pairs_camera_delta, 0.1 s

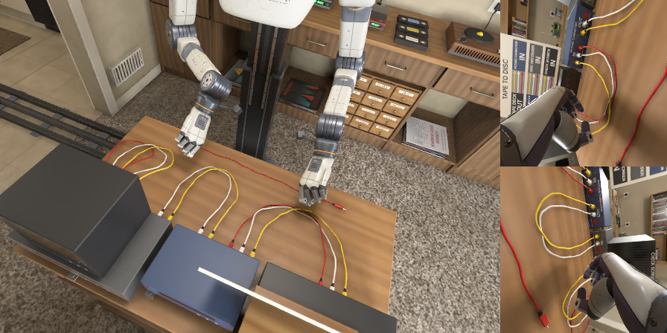R -210 -62 908, -64 45 62, 4 83 -56, 10, tips 17 29 106, 18 65 108, 6 43 75, -10 40 66, -22 39 59. L 195 104 835, 27 85 44, 71 -49 51, 9, tips 17 -30 106, 17 -65 108, 6 -43 74, -10 -40 66, -21 -39 59. Camera 1572, 10 -60 -79

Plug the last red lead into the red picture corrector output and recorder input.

R: position x=-14 y=-16 z=+30 rotation rx=-2.1 ry=+5.7 rz=+8.6 grip=-1 thumb thumb_x=+0 thumb_y=+0 thumb_z=+0 index index_x=+0 index_y=+0 index_z=+0 middle middle_x=+0 middle_y=+0 middle_z=+0 ring ring_x=+0 ring_y=+0 ring_z=+0 little little_x=+0 little_y=+0 little_z=+0 | L: position x=+40 y=+4 z=+21 rotation rx=+1.8 ry=-5.7 rz=-8.4 grip=+1 thumb thumb_x=+0 thumb_y=+0 thumb_z=+0 index index_x=+0 index_y=+0 index_z=+0 middle middle_x=+0 middle_y=+0 middle_z=+0 ring ring_x=+0 ring_y=+0 ring_z=+0 little little_x=+1 little_y=+0 little_z=+0
